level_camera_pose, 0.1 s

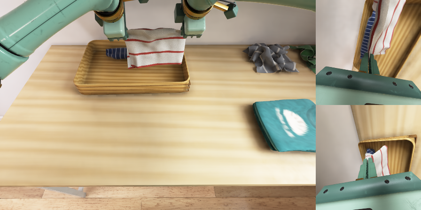R 85 261 479, -5 81 59, 6 59 -80, 3. L -105 264 471, 5 80 59, 6 59 -80, 4. Base. Head 0 54. Camera 1238, 0 81 58, 100 0 0
R521565370495581559506559420003 L474566368505580559506559420004 B500500500 E500500

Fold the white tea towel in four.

R521567377495579561506561421000 L473568375505579562506561421006
